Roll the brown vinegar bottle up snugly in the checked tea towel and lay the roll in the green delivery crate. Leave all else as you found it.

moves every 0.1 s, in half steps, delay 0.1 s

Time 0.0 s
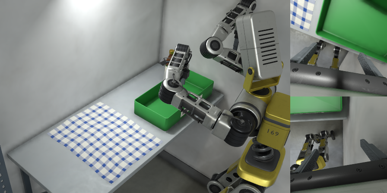C538 R629728655500600500550500587110e585706609 L554770613500600500550500587110e537721543

hold
B500500502
B501500508
B503500516
B504500524
B505500531
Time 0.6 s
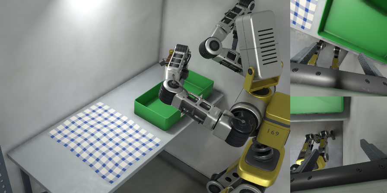C538 R625728655500600500547500588110e581706607 L551770611500600500547500588110e536721539

L499500498 B506500539
R497500499 B507500546
B508501552
B509501558
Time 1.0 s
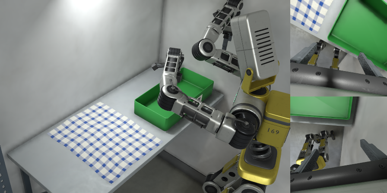C538 R609728654500600500536500593110e571706600 L541770601500600500535500594110e535721527

B509501563
B510500568
B511500572
L499500498 B512501576
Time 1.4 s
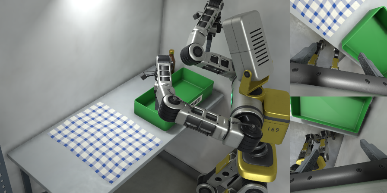C538 R584728648500600500516500599110e557707588 L528770583500600500516500599110e537721509

B512501579
B512501581
B512501582
R500500500 B513501583
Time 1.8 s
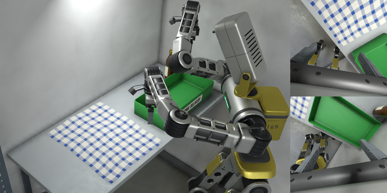C538 R556728634500600500492500600110e544707569 L517770557500600500492500600110e543721487

B513501582
B512501581
B512501579
B512501577
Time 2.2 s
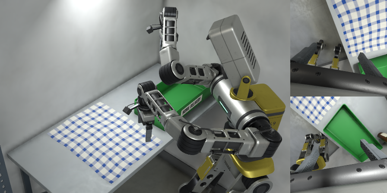C538 R531728614500600500468500595110e535707547 L512770529500600500468500595110e555721468

B511501574
B510501570
B510500565
B509500559
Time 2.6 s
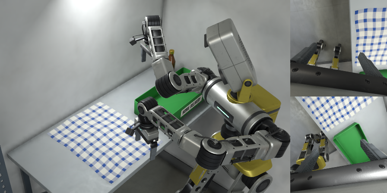C538 R514728591500600500448500585110e533707528 L514770504500600500448500585110e569721455

B508500553
B507501547
L501500502 B506501541
R501500502 B505500534
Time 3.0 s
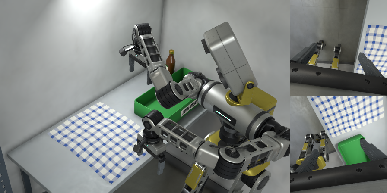C538 R505728572500600500435500576110e534707514 L519770487500600500435500576110e581721447

L499500503 B504500526
B503500518
R501500502 L498500501 B502500510
B503500503
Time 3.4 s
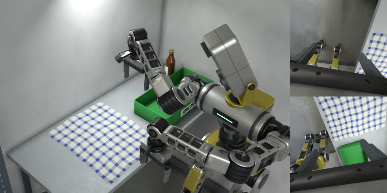C538 R502728564500600500430500571110e535706509 L522770480500600500429500571110e585721445

B512500500
B527500500
B542500500
B552500500
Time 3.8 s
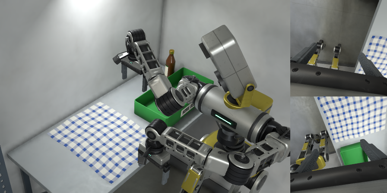C538 R497728559500600500429500571110e527706501 L517769475500600500429500571110e578721438

B555500501
B551500501
B542500500
B528500500
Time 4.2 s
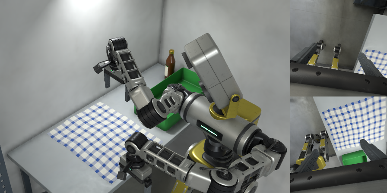C538 R480728542500600500429500571110e511706486 L500770458500600500429500571110e562721422

B512500500
B501500496
B498500489
B499500480
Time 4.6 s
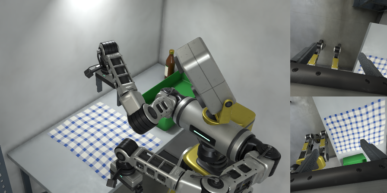C538 R477728539500600500430500571110e509706484 L496770455500600500430500571110e559721420

B500500470
R498500501 L498500501 B500500462
B500500454
R501500502 B500500447
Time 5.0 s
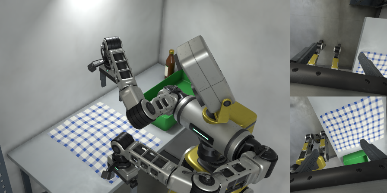C538 R480728550500600500437500578110e506706493 L491770464500600500437500578110e548721424

R501500502 B501500441
B501500435
B500500430
L501500502 B500500425
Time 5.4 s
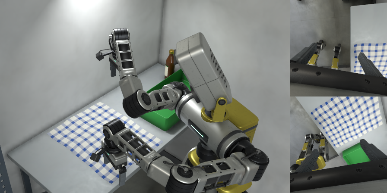C538 R488728569500600500453500588110e503706509 L483770482500600500453500588110e531721433

R501500502 B500500422
B500500420
L498500501 B500500419
B500500419
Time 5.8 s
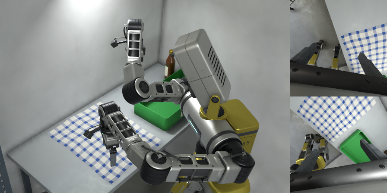C538 R503728591500600500475500597110e503706529 L478770508500600500475500597110e512721448

B500500420
B500500421
B500500424
B500500428
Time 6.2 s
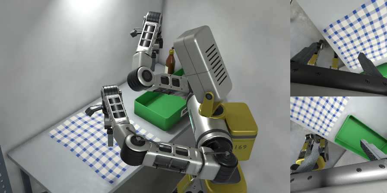C538 R524728608500600500499500600110e509706548 L479770534500600500499500600110e498721468

B500500432
B500500437
B500500444
L501500497 B500500451
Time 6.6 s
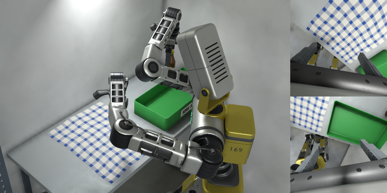C538 R544728618500600500519500598110e516706562 L485770555500600500519500598110e490721485

R499500498 B500500459
B500500467
R497500499 B500500475
B500500483
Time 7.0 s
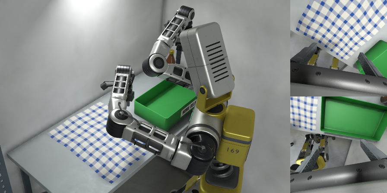C538 R556728622500600500531500595110e522706569 L490770566500600500531500595110e488721495

R497500499 L499500498
hold
hold
hold
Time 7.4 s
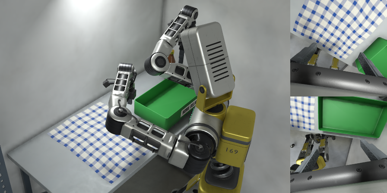C538 R557728623500600500533500594110e522706570 L491770568500600500533500595110e487721496

hold
hold
R504500500
R513500500498502496500
R524498498497504495500e498504517
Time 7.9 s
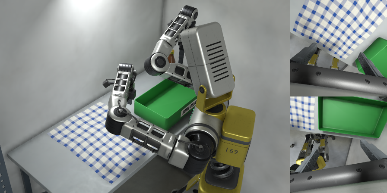C538 R558728623500600500533500594110e522706570 L491770568500600500533500595110e487721496

R535498497497506490500e496508527
R545498494496508488500e496510531
R553496490492508486500e498510539
R560494484490510485500e499512546
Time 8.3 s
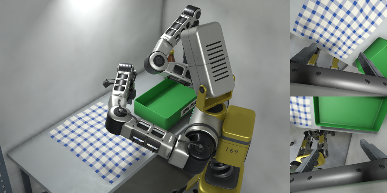C538 R567727622507600497538500593110e522708577 L491770568500600500533500595110e487721496

R566490479489512483500e500514552
R569486468485514481500e502518558
R568484457482516480500e504524563
R563480448481518481500e507528569
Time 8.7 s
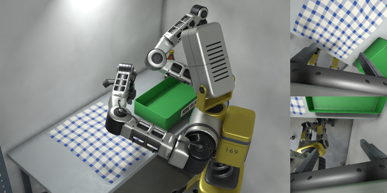C538 R581725616519597486546504588110e522712589 L491770568500600500533500595110e487721496

R555476437479522482500e514530574
R545472426475524484500e518534576
R529470419475526486500e526536579
R510470413475530491500e532540581
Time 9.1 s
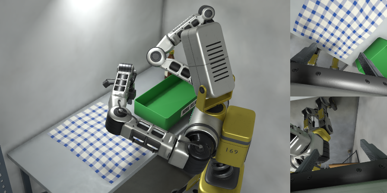C538 R592719601527590466561511578110e526719606 L491770568500600500533500595110e487721496

R489472411476532493500e541542580
R466474414478536496500e547544579
R442480422480538501500e558542580
R420486431485538506500e566540576
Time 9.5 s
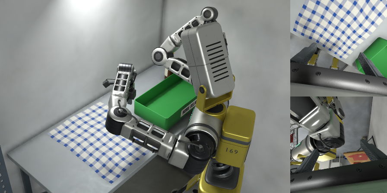C538 R588713583520582446579519558110e536727623 L491770568500600500533500595110e487721496

R399492443488538511500e573534570
R381494455493538517500e576518562
R366496474498538522500e581502554
R360500497504538525500e576494545
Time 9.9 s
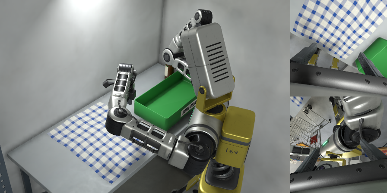C538 R565712571496579439590530533110e552731636 L491770568500600500533500595110e487721496

R356508527510540527500e574492537
R357516556516542526500e580490535
R364528586524542524500e581490529
R379538614532540522500e581494525
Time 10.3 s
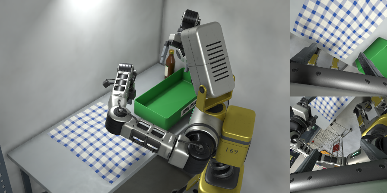C538 R534715579466581453589544510110e569730644 L491770568500600500533500595110e487721496

R399546638537538519500e583496519
R424552656542536514500e580500514
R450556670546534505500e575502510
R476560676547530500500e577500504
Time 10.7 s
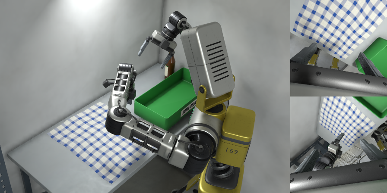C538 R514726610448585489585552500110e585730647 L491770568500600500533500595110e487721496

R501560676548526492500e573506502
R525560670547522486500e569508497
R544558660542520482500e565508495
R558554648541518478500e562510492
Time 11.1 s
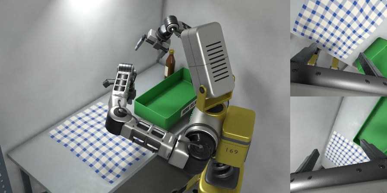C538 R516740647457586528590544502110e601731647 L491770568500600500533500595110e487721496

R569552633537514476500
R575548616533510473500
R576542600528508472500
R575538585523508472500
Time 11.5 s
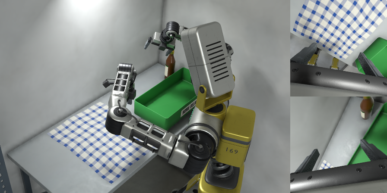C538 R531751675477582553597526503110e612733644 L491770568500600500533500595110e487721496

R571534569519506476500e533512489 Le498500501
R563528555516506478500
R555522543512504480500
R544520531509502484500
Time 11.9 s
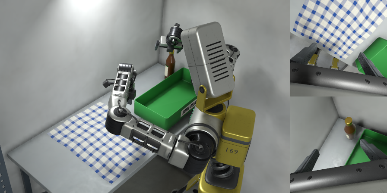C538 R546758689494576564600507501110e619735642 L491770568500600500533500595110e487721496

R529512521505502488500
R516506512503502494500
hold
R503502501
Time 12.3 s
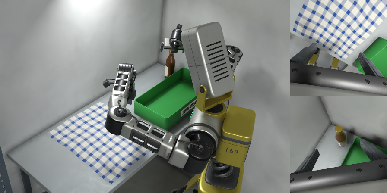C538 R552760693500574567600500500110e620735641 L491770568500600500533500595110e487721496

R500500500
hold
hold
hold
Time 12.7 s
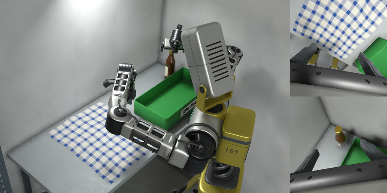C538 R552760693500574567600500500110e620735641 L491770568500600500533500595110e487721496

R513534507500488500489 L493510479500486500494
R523568517500478500484 L488520456500472500487
R521580527500478500500 L486526448500466500500
R509578534500484500500 L486524448500466500494
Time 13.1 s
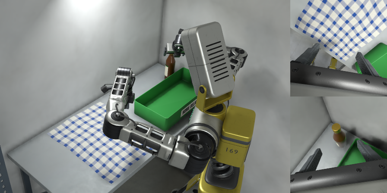C538 R555771697492574567599500512094e628736638 L489773561500600500516500599097e484722489

R500576543500490500500e498508501 L484526449500466500500e489506472
R494568544500492500500 L486524453500468500500e489508454
R494540528 L494512472500480500500
R498512508500498500497 L499504489
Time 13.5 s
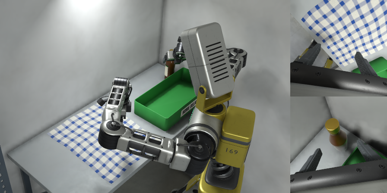C538 R554785705488574566598500518094e626736639 L486778552500600500495500600091e482724480

R500502500500500500497
hold
hold
hold
hold
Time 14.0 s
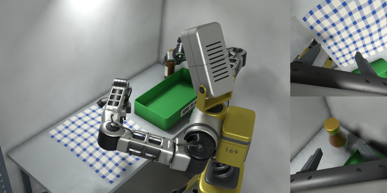C538 R554785705488574566598500518091e626736639 L486778552500600500495500600091e482724480

R495532525500500500494
R493562547500500500489
R493568551 L498500501
R493552542
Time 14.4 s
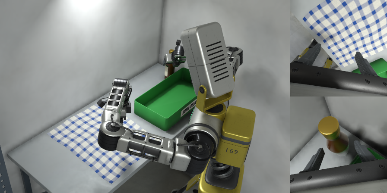C538 R553795713489574566598500518080e620736641 L486778552500600500495500600091e482724480

R497528524
R499510507
hold
R500500500500500500460
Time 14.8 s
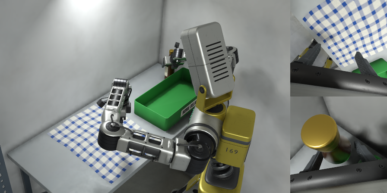C538 R553799716488574566598500518080e617736643 L486778551500600500495500600091e482724480

R500500500500500500460
R500500500500500500460
R500500500500500500490
R500500500500500500490
R500500500500500500490
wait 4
R501456497 L493510479500484500493
